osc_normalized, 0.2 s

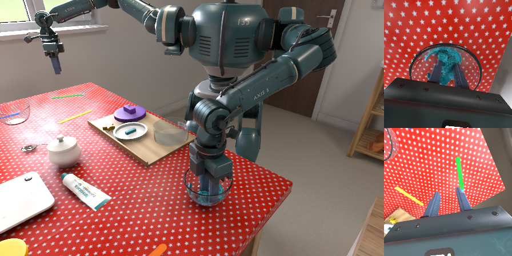R 120 -736 897, 1 -1 -100, -82 -58 -1, 38. L 558 40 770, 1 1 -100, 71 71 1, 27. Base. Camera 983 105 1196, -84 -21 -50, -25 97 0

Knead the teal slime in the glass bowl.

[0.000, 0.000, 0.000, 0.000, 0.000, 0.000, 0.30, 0.004, 0.005, -0.001, 0.000, 0.000, 0.000, 0.59, 0.000, 0.000, 0.000]
